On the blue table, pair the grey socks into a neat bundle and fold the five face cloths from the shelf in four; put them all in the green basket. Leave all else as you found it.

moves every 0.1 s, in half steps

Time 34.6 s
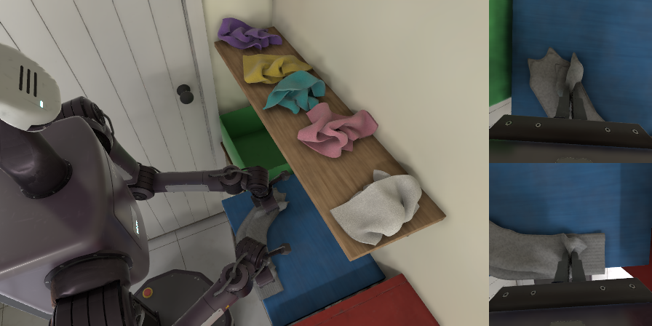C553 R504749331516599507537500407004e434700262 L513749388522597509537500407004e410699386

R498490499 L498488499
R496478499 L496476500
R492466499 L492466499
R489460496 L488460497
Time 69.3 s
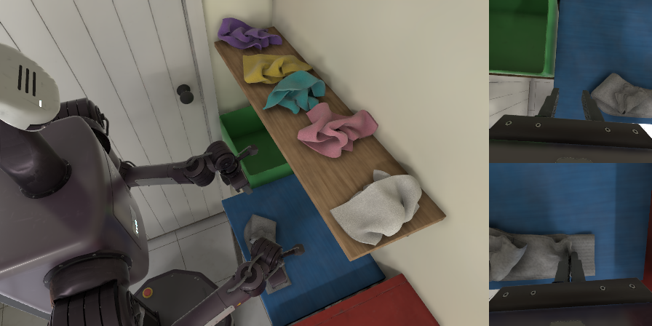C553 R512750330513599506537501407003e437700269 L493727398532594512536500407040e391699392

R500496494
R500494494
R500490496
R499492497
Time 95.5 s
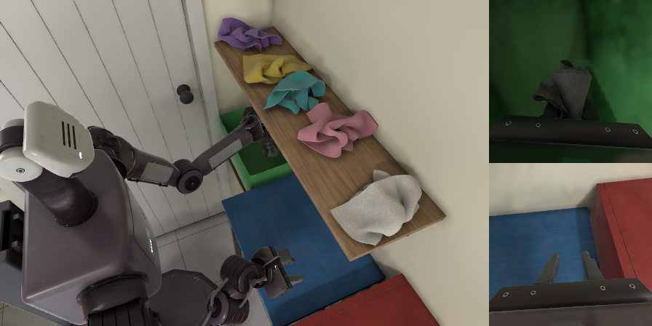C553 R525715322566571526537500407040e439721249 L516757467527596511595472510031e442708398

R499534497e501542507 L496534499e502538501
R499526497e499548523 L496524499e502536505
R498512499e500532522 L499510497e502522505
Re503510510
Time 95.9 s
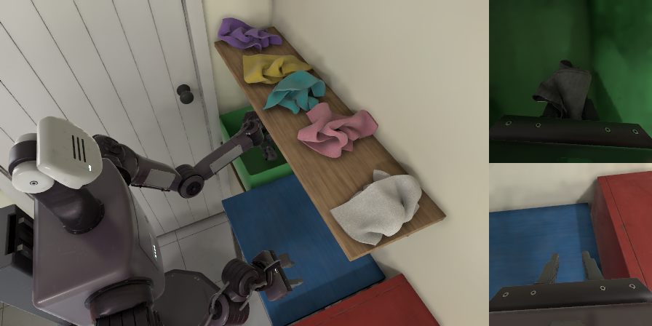C553 R526719322566571526537500407040e438730252 L516762467527596511595472510031e442716398

hold
hold
hold
L497500514500496500500
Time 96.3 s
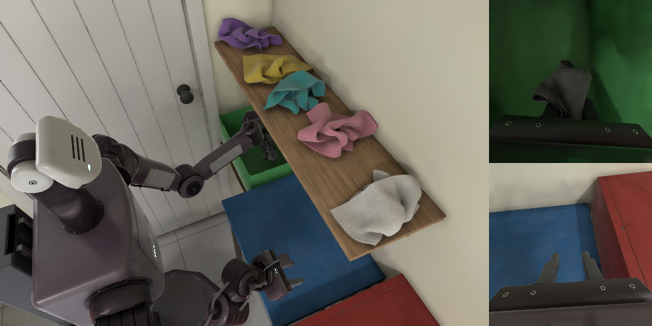C553 R525720322566571526537500407040e439730251 L516762467527596511595472510031e442716398

L492500531499494502500
L490500548499490502500
L489500556499488502500
L489504556499488502500
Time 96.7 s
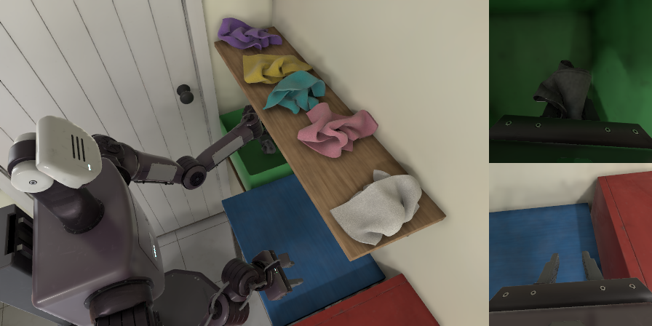C553 R525720322566571526537500407040e439730251 L514762478524596512595474518031e444711404

L487506553499486502500
L489508545499486502500
L490508541499486504500
L492512536499488502500
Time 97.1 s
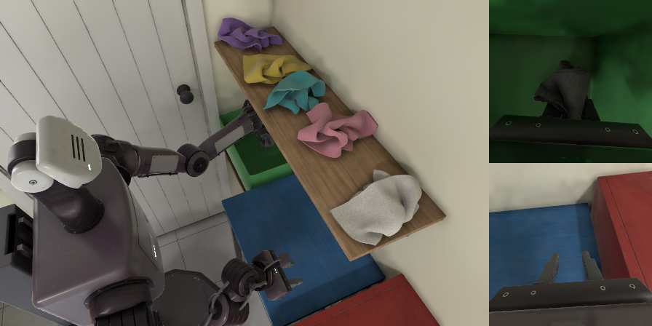C553 R525720322566571526537500407040e439730251 L512765489521597513593476528030e447705411

L491518533502488501500
L491528527502490501500
L494532519500492500500
L496528511
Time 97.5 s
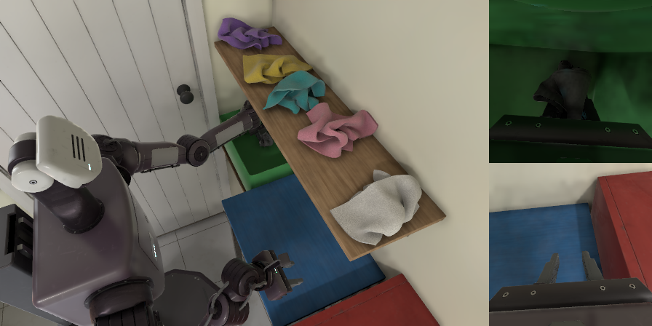C553 R525720322566571526537500407040e439730251 L511772494520597514591477534030e448699417

L498520506500496500500
L497508501
hold
hold
hold
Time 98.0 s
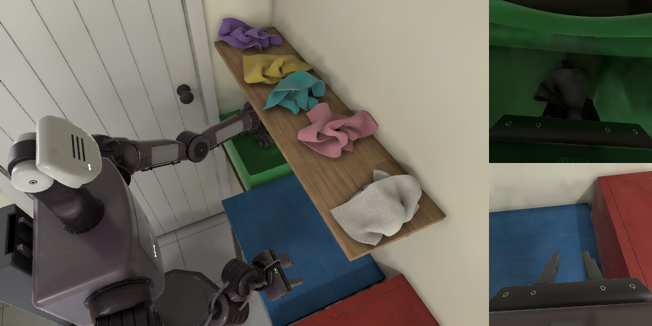C553 R525720322566571526537500407040e439730251 L511774495519597514591477535030e448697419

hold
L496498494
hold
hold
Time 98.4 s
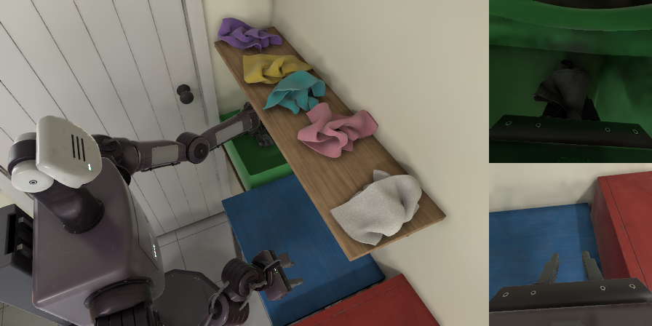C553 R525720322566571526537500407040e439730251 L511774495519597514591477535030e447697419

hold
L499498497500500500535
hold
hold
hold
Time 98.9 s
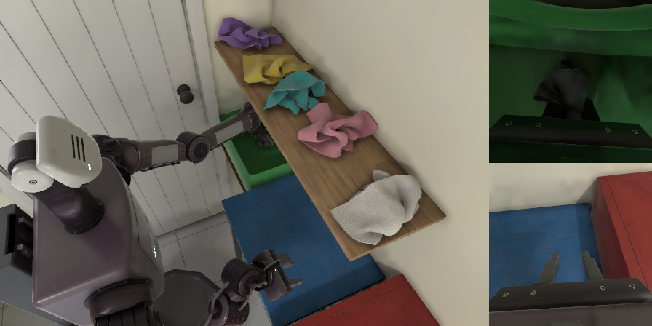C553 R525720322566571526537500407040e439730251 L511774495519597514591477535032e448697419

hold
hold
L497496497
hold
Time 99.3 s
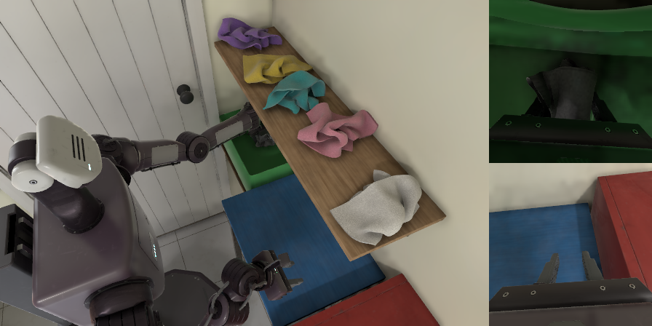C553 R525720322566571526537500407040e439730251 L511774495519597514591477536065e448697419

hold
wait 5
L495482496
L493466495
L492452493
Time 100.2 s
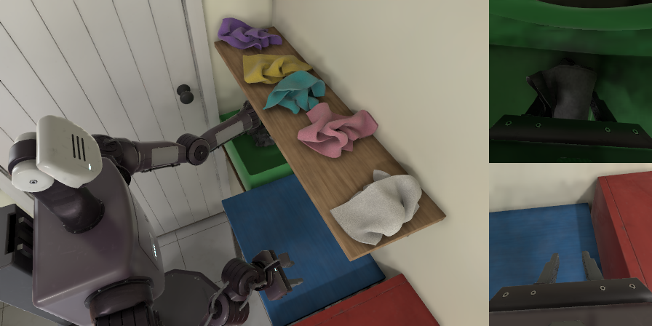C553 R525720322566571526537500407040e439730251 L510771494519597514591477535065e448699417

L490442492
L489442489500504500500
L490448487503506499500
L490454481503514499500
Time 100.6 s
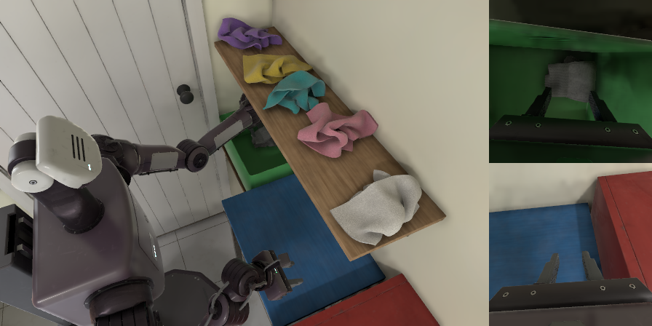C553 R525720322566571526537500407040e439730251 L509759492520597515591476533065e446703414

L493456475503524497500
L494460467504526495500
L495464459503526497500
L495470457503526497500
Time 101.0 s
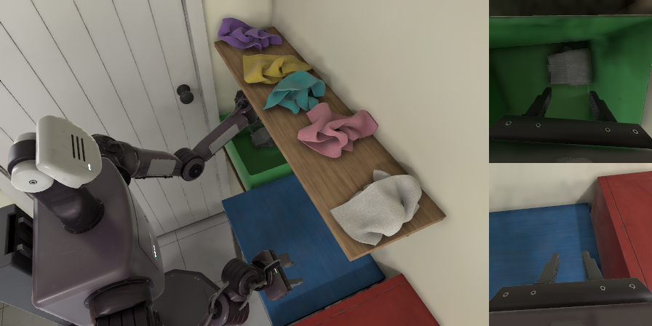C553 R525720322566571526537500407040e439730251 L507750486525596513595473515065e442710410

L497476460503522497500
L496482466503516497500
L496488477501512498500
L498494488
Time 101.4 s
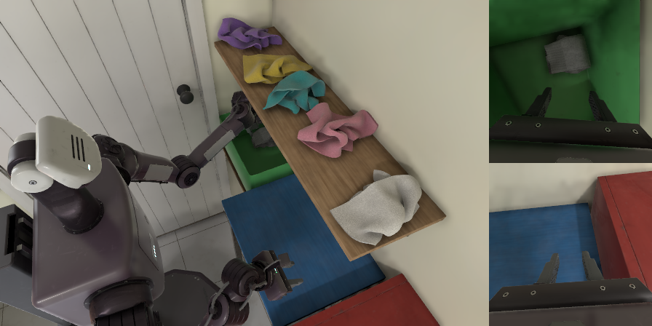C553 R525720322566571526537500407040e439730251 L507746479529595512596471501065e438715407

L500498496
hold
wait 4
L499498502
hold
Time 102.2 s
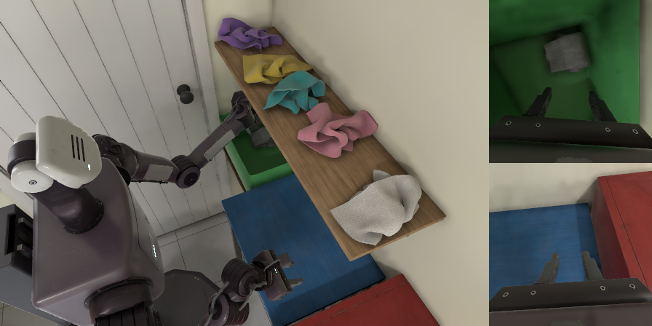C553 R525720322566571526537500407040e439730251 L507746479529595511596471501065e438715407

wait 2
L499498497
R498496499e501496503
R498490499e501490503
R499484497e501486503 Le505486493
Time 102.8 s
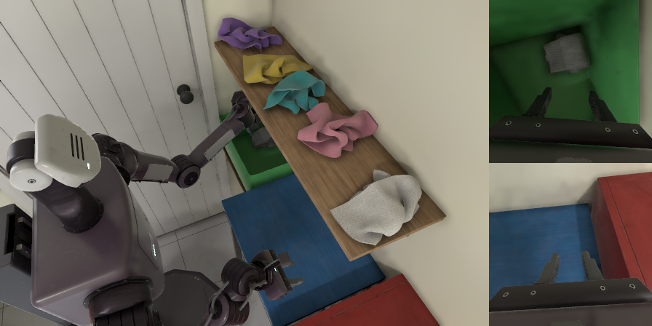C553 R525719322566571526537500407040e439729251 L507746479529595511596471501065e438713407

R499480497e501484503 Le506482491
R498476499e503478503 L498500499e506478491
R498472499e503474503 Le506472490
R498470499e501470503 Le507470488
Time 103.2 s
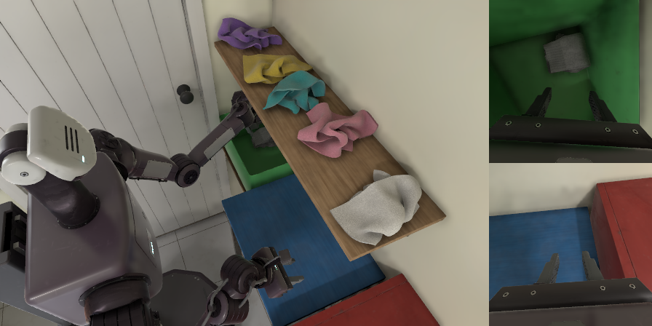C553 R525714322566571526537500407040e439724252 L507747479529595511596471501065e439709405

R499466497e501466503 Le507466488
R499464497e502464501 Le509462488
R498460499e501462503 Le509460488
R498458499e503460503 Le506458490
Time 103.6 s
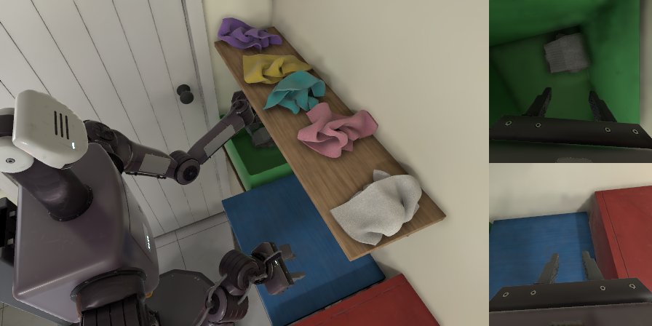C553 R525706322566571526537500407040e439716252 L507747479529595511596471501065e440701402

R499456497e503460503 Le507456492
R499456497e501462507 Le507456492
R498456499e501462509 Le507456494
R498456499e501460507 Le506456496
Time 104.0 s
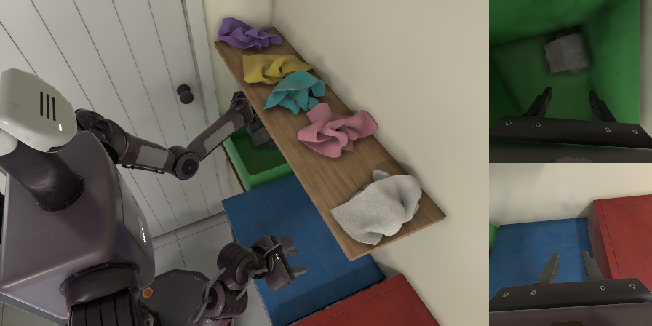C553 R526696322566571526537500407040e438707252 L507747479529595511596471501065e441692400

R496456499e502460505 Le505456498
R497458497e503460503 Le504456500
R499460497e503460503 Le506456502
R499462497e502460501 Le505454504
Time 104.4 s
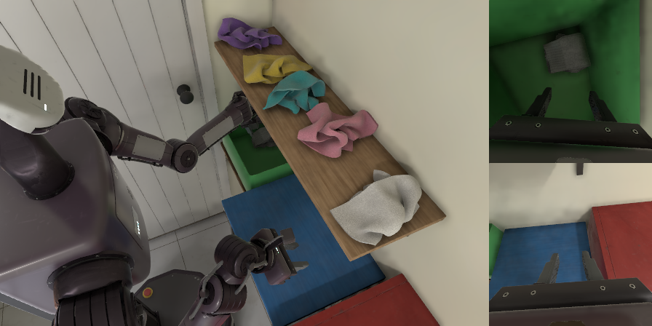C553 R525687322566571526537500407040e438698252 L507747479529595511596471501065e442683400

R498464499e503458497 Le504454506
R498468499e504462495 Le503458508
R498472499e503470499 Le501464507
R498476499e503476503 L496496499e501472507
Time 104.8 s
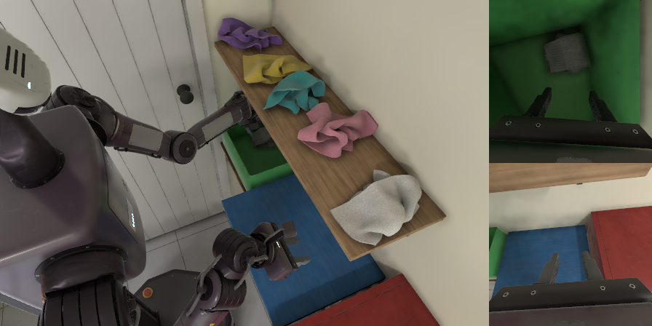C553 R525680322566571526536500407040e439690251 L507747479529595511596471501065e442674401

R499478497e502482505 Le501476507
R499482497e502486505
R496488499e502492505 L499496497
Re502496505
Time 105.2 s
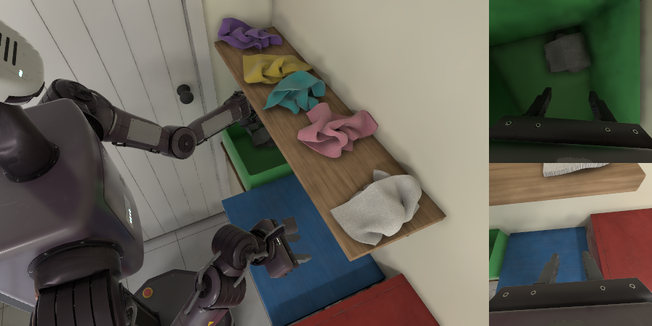C553 R525676322566571526536500407040e439686251 L507747479529595511596471501065e442670402

R499496497
hold
hold
hold
hold
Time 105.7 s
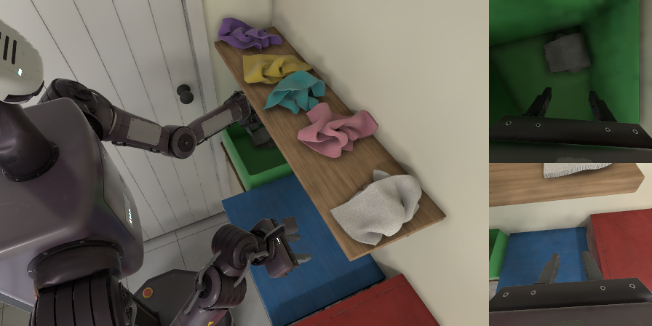C553 R526676322566571526537500407040e438686252 L507747479529595511596471501065e442670402

Le487508506
Le477514508
Le479512509
L497492497503504499478
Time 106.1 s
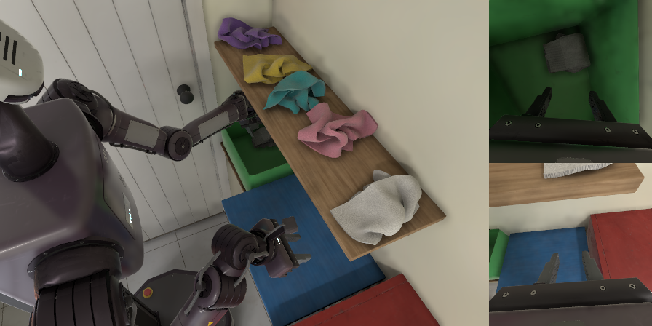C553 R525676322566571526537500407040e438686252 L507746479529595511596471501065e439673402

R498500499 L498480495505508498500e483512495
L498466488508514497500e480518486
L496456483510520496500
L496450477510524496500
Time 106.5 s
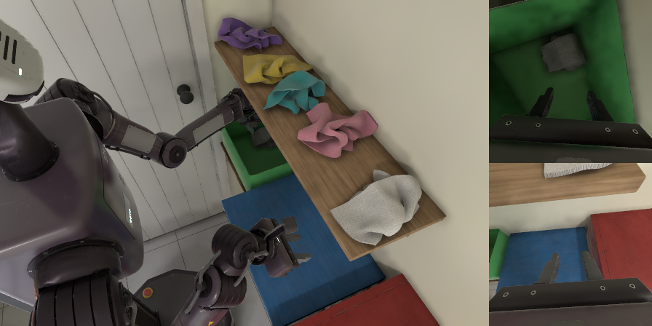C553 R526676322566571526537500407040e438686251 L507740477532594514595469489051e434677398

L495452474512526496500
L496458473513524494500
L497464471513524494500
L495468470513524494500
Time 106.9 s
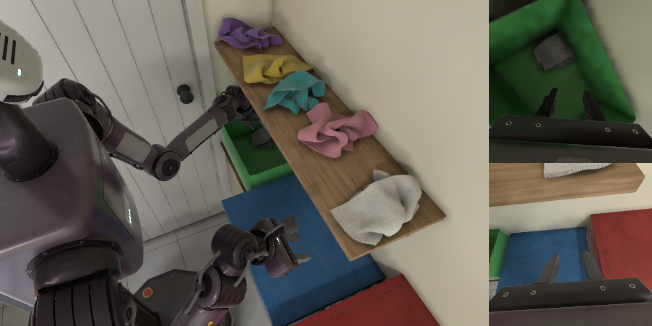C553 R525676322566571526537500407040e438686252 L506731471538591516589468469043e429681390

L494474465515524495500
L494476461515522495500
L492476460517522494500
L492478456517522494500
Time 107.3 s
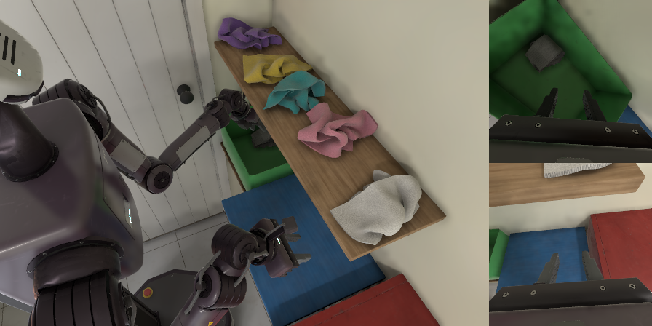C553 R526676322566571526537500407040e438686252 L505725463545587520581470450043e424685382

L491480451517522496500
L490480449515522495500e459512467
L489484446516522493500e448512475
L490488444516522493500e447510477
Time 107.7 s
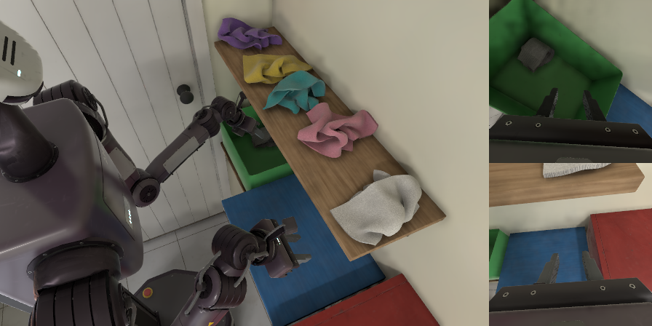C553 R526676322566571526537500407040e438686252 L503721452552583522570474433043e414687374

L489492446515520495500e451508478
L492494456512516496500e458506486
Re503500499 L494496467508512497500e467502496
L495498481
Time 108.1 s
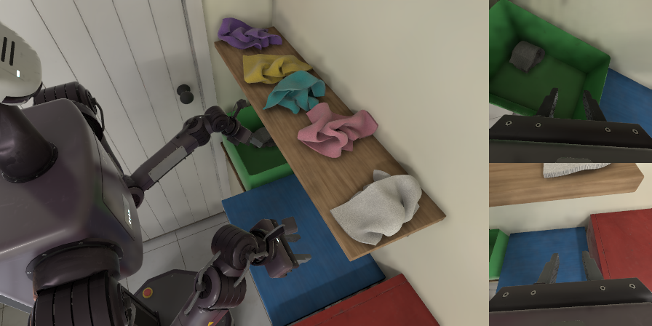C553 R525676322566571526536500407040e439686252 L502720442557579523560479423043e404689370

L497500492501502498500
L499500497500502500500
hold
hold
